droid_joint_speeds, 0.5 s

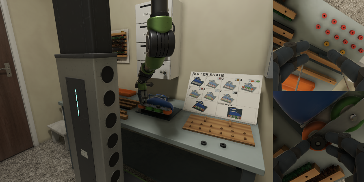R joints -42 -12 84 19 -34 152, 321 20 84, 0 0 -100, -54 -84 0, 24, tips 0 -22 146, 12 19 147, -12 18 147. L joints 52 -16 121 -35 -84 -121, 219 500 278, 0 0 -100, -40 92 0, 28, tips 0 23 146, 12 -22 146, -12 -22 146. Torso joints 823. Base. Camera -499 -523 426, 79 56 -26, 58 -82 -3

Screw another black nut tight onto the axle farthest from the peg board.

[0.26, 0.15, -0.12, 0.81, -0.87, -1.84, 0.80, 0.000, 0.000, 0.000, 0.000, 0.000, 0.000, 0.000, 0.000, 0.000, 0.00, 0.00, 0.00, 0.00, 0.00, 0.00, 0.78, 0.000, 0.000, 0.000, 0.000, 0.000, 0.000, 0.000, 0.000, 0.000, 0.000, 0.000, 0.000, 0.000]
